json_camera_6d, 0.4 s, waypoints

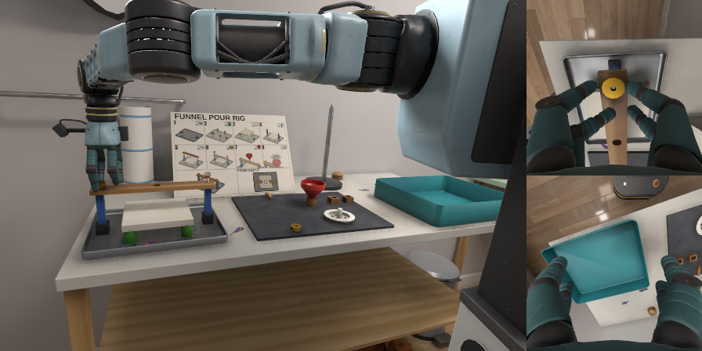R 570 -142 839, -6 96 26, -100 -5 -4, 112, tips 19 -66 131, 19 66 131, -19 66 131, -19 -66 131. L -350 12 672, -6 96 26, -30 -27 92, 34, tips 18 21 130, 19 -29 131, -19 -5 125, -19 26 132. Base. Camera 338, 6 -96 -26
{"right": {"position": [0.570, -0.142, 0.839], "rotation": [0.028, 0.259, -0.965, -0.998, -0.046, -0.041], "gripper": 0.112, "thumb": [0.019, -0.066, 0.131], "index": [0.019, 0.066, 0.131], "middle": [-0.019, 0.066, 0.131], "ring": [-0.019, -0.066, 0.131]}, "left": {"position": [-0.350, 0.012, 0.672], "rotation": [-0.952, 0.028, -0.305, -0.301, -0.268, 0.915], "gripper": 0.034, "thumb": [0.018, 0.021, 0.130], "index": [0.019, -0.029, 0.131], "middle": [-0.019, -0.005, 0.125], "ring": [-0.019, 0.026, 0.132]}, "base": [0.000, 0.000, 0.000]}

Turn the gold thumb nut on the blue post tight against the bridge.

{"right": {"position": [0.569, -0.142, 0.839], "rotation": [0.028, 0.258, -0.966, -0.998, -0.045, -0.041], "gripper": 0.112, "thumb": [0.019, -0.066, 0.131], "index": [0.019, 0.066, 0.131], "middle": [-0.019, 0.066, 0.131], "ring": [-0.019, -0.066, 0.131]}, "left": {"position": [-0.352, 0.011, 0.675], "rotation": [-0.894, 0.069, -0.442, -0.444, -0.259, 0.858], "gripper": 0.035, "thumb": [0.019, 0.026, 0.131], "index": [0.019, -0.026, 0.131], "middle": [-0.019, -0.024, 0.131], "ring": [-0.019, 0.026, 0.131]}, "base": [0.000, 0.000, 0.000]}
